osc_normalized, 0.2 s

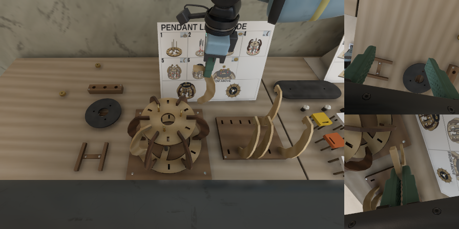R 521 -104 233, 0 0 -100, 99 -16 0, 5. L 395 425 279, -2 21 -98, 100 5 -1, 76. Base. Head 0 57. Camera 177 0 533, 54 0 -84, 0 -100 0

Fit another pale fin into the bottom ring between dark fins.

[0.064, 0.147, 0.065, 0.001, -0.012, 0.567, 1.00, 0.000, 0.000, 0.000, 0.000, 0.000, 0.000, -0.38, 0.000, 0.000, 0.000, 0.000, 0.000]
